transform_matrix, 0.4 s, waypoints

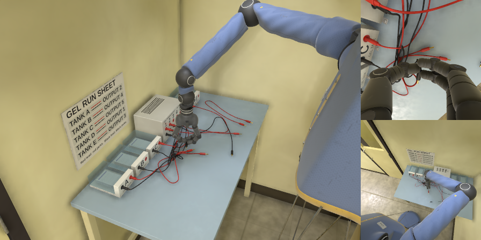R 725 -192 87, 0 0 -100, -85 -52 0, 0, tips 0 -13 160, 15 2 159, -15 10 161. Base. Camera 136 843 1016, 43 -71 -55, -86 -51 -2
matrix: 0.522 -0.853 -0.005 0.725 -0.853 -0.522 0.002 -0.192 -0.004 0.003 -1.000 0.087; gripper: 0.000; thumb: 0.000 -0.013 0.160; index: 0.015 0.002 0.159; middle: -0.015 0.010 0.161
base: 0.000 0.000 0.000

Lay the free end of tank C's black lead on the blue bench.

matrix: 0.913 -0.407 -0.001 0.720 -0.407 -0.913 0.007 -0.192 -0.004 -0.006 -1.000 0.082; thumb: 0.000 -0.003 0.153; index: 0.015 -0.004 0.156; middle: -0.015 0.001 0.156
